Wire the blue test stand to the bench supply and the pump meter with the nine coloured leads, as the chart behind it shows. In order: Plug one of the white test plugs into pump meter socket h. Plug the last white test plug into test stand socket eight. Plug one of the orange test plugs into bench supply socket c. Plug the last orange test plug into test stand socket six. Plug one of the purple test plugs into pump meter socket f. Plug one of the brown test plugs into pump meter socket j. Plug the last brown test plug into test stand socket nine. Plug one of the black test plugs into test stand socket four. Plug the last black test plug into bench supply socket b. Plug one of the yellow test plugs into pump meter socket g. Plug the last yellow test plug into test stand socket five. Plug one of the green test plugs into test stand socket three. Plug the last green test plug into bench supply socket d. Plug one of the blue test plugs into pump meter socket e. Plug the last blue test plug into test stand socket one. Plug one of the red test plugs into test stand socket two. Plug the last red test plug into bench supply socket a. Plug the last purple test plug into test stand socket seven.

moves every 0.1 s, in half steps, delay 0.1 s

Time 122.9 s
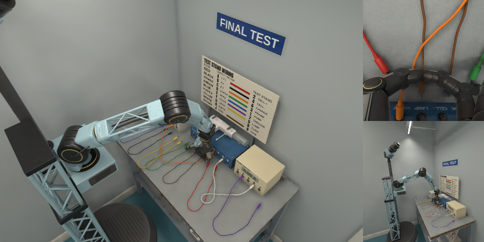C544 R522828506491600501432493573000t500487659i530616664m500507661r470609669e488668446

hold
hold
R500484500r500492504
R498464500r500491505
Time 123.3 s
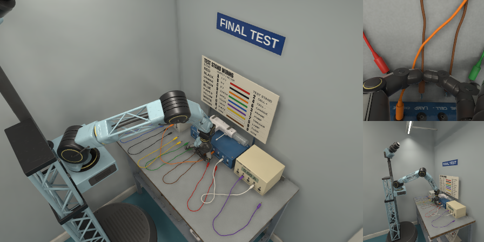C544 R522828506491600501432493573000t500487659i530616664m500507661r470606671e488668446

R498434494r500492504e481452477
R493414482r500494502e473436465
R485412458500500500500r500497501e467426453
R476428435e462428445
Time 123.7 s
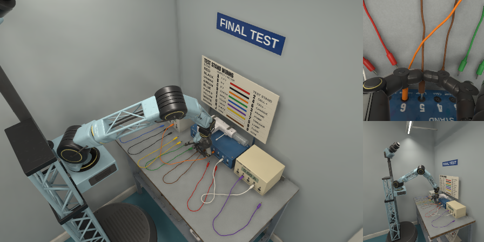C544 R521814504492600501431493572000t500487659i530616664m500507661r470595676e485659442

R467456413500500498500e464440437
R465480399
R473494389500502500500
R486498386500502500500
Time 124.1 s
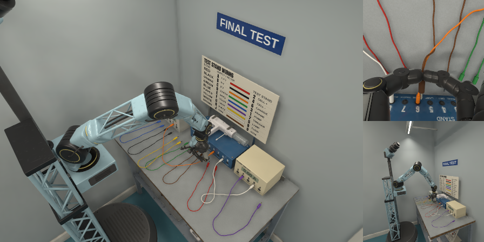C544 R515806485493600501431494572000t500487659i530616664m500507661r470596676e477646430

R506500388500500498500
R523500389
R541502395
R553502398498502498500
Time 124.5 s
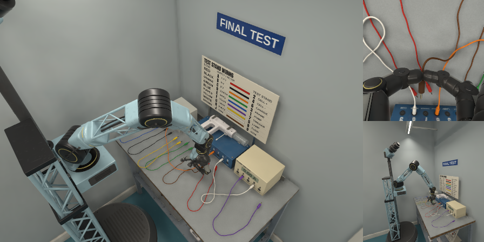C544 R517806463494600502431495573000t500487659i530616664m500507661r470596676e473643416

R559500402
R561500404
R563500404500500498500e494528432
R563502404500500496500e494530434
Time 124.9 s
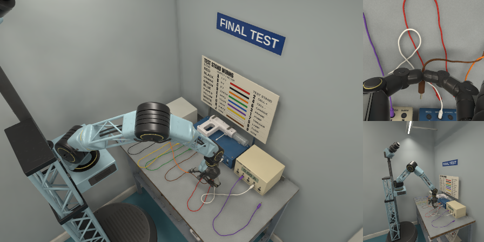C544 R529806442495600501432496573000t500487659i530616664m500507661r470596676e472647402

R561500404e492528442
R563500406500500496500e494530450
R569500410e499536456
R578500420500502496500e505542464
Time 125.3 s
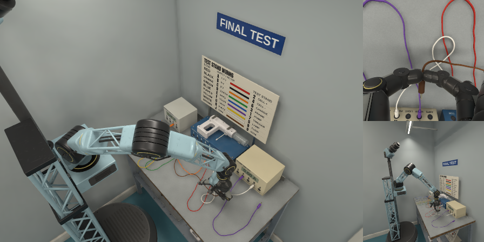C544 R543806423497600502432497573000t500487659i530616664m500507661r470596676e470653390

R590500445e517550481
R599500475498500496500e530554503
R604502511498500496500
R603504537498500494500
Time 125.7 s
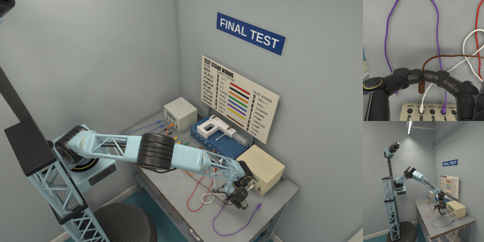C544 R562806413498600502432497573000t500487659i530616664m500507661r470596676e474664385

R596512551
R584522551
R557542538
R535558527
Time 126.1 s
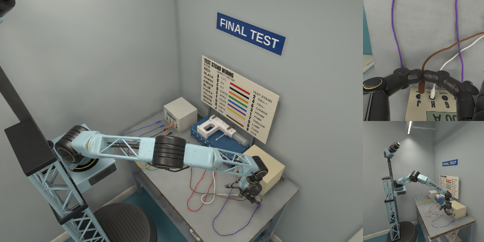C544 R580809422500600502432499573000t500487659i530616664m500507661r470596676e484678394

R529562523
R533556529500500496500
R529540527
R521522521
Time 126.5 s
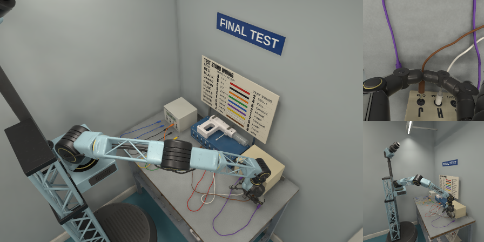C544 R587821427500600502432499573000t500487659i530616664m500507661r470596676e489691401

R510506512
hold
hold
hold
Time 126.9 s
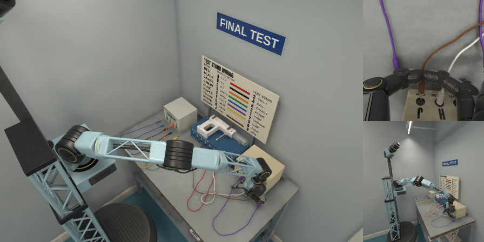C544 R588823429501600501432500573000t500487659i530616664m500507661r470596676e491695404

hold
R504498502
R508498504500500498500
R508502508
R506506508
